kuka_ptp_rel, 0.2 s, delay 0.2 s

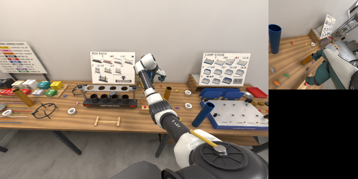R joints 48 19 64 -25 -105 73, 538 -492 284, 1 0 -100, -7 -100 0, 66, tips 15 6 124, 24 87 126, 6 87 125, -10 41 66, -21 39 60. Torso joints 454. Base. Head -28 42. Camera 67 -44 763, 66 -35 -67, -47 -88 0

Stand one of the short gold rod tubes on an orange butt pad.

PTP_REL {A1 -0.59, A2 3.41, A3 -5.20, A4 2.45, A5 4.89, A6 1.21}
GRIP(66.8)
